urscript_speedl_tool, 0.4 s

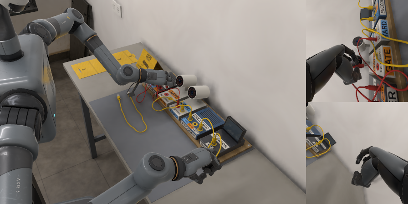R 181 718 515, 59 81 2, 67 -50 55, 13, tips 17 26 108, 26 66 109, 6 44 75, -13 40 67. L 85 821 1092, 55 58 59, -83 35 43, 0, tips 17 -33 107, 25 -54 109, 6 -45 63, -14 -43 56. Base. Camera 927, 1 65 76, 100 -1 0

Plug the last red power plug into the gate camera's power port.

speedl(in_tool([0.000, 0.000, 0.000, 0.00, 0.00, 0.00]), a=5) # right
rq_move(221) # right
set_thumb([0.000, 0.000, 0.000]) # right
set_index([0.000, 0.000, 0.000]) # right
set_middle([0.000, 0.000, 0.000]) # right
set_ring([0.000, 0.000, 0.000]) # right
speedl(in_tool([0.010, 0.007, 0.007, -0.03, 0.00, 0.04]), a=5) # left
rq_move(255) # left
set_thumb([0.000, 0.000, 0.000]) # left
set_index([0.000, 0.000, 0.000]) # left
set_middle([0.000, 0.000, 0.000]) # left
set_ring([0.000, 0.000, 0.000]) # left
set_base([0.000, 0.000, 0.000])
